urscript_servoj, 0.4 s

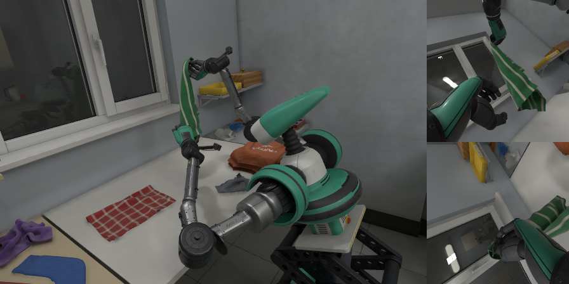R joints 128 -23 -6 58 -32 -91 169, 669 -52 1376, 91 8 40, 38 -52 -77, 0, tips 15 49 121, 23 58 126, 4 50 124, -13 49 121, -28 51 109. L joints 84 76 -38 131 47 -25 48, 574 135 1075, 72 -48 -49, -40 29 -87, 38, tips 15 -21 124, 21 -73 125, 4 -74 125, -13 -74 121, -28 -76 109. Torso joints 79. Base. Camera -211 880 1442, 60 -72 -35, -78 -62 -9
servoj([2.2341, -0.4034, -0.1053, 1.0209, -0.5582, -1.5879, 2.9446]) # right
rq_move(255) # right
set_thumb([0.015, 0.049, 0.121]) # right
set_index([0.023, 0.058, 0.126]) # right
set_middle([0.004, 0.050, 0.124]) # right
set_ring([-0.013, 0.049, 0.121]) # right
set_little([-0.028, 0.051, 0.109]) # right
servoj([1.4713, 1.3272, -0.6655, 2.2939, 0.8277, -0.4377, 0.8427]) # left
rq_move(155) # left
set_thumb([0.015, -0.021, 0.124]) # left
set_index([0.021, -0.073, 0.125]) # left
set_middle([0.004, -0.074, 0.125]) # left
set_ring([-0.013, -0.074, 0.121]) # left
set_little([-0.028, -0.076, 0.109]) # left
set_torso([0.079])
set_base([0.000, 0.000, 0.0000])

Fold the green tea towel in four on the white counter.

servoj([2.1030, -0.4034, -0.1025, 1.0130, -0.5738, -1.5357, 2.9600]) # right
set_thumb([0.018, 0.068, 0.111]) # right
set_index([0.020, 0.039, 0.118]) # right
set_middle([0.004, 0.046, 0.122]) # right
servoj([1.3146, 1.2586, -0.6513, 2.2389, 0.7812, -0.4149, 0.7962]) # left
set_index([0.021, -0.072, 0.125]) # left
set_middle([0.004, -0.073, 0.125]) # left
set_ring([-0.013, -0.075, 0.121]) # left
set_torso([0.123])
set_base([0.000, 0.000, 0.0001])
